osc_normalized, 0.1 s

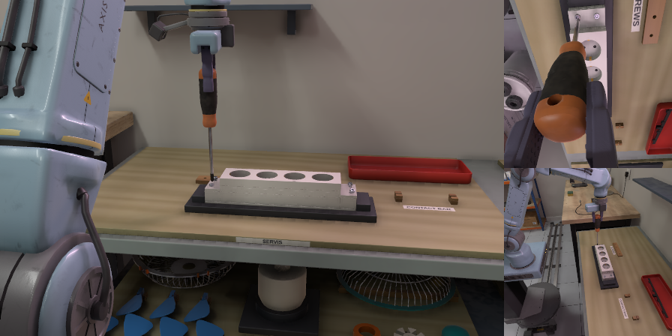R 581 -30 243, 0 0 -100, 99 14 0, 31. Base. Camera -241 -236 367, 94 15 -32, 16 -99 -1

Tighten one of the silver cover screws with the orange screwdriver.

[-0.006, 0.019, -0.003, 0.002, -0.002, 0.324, 1.00, 0.000, 0.000, 0.000]
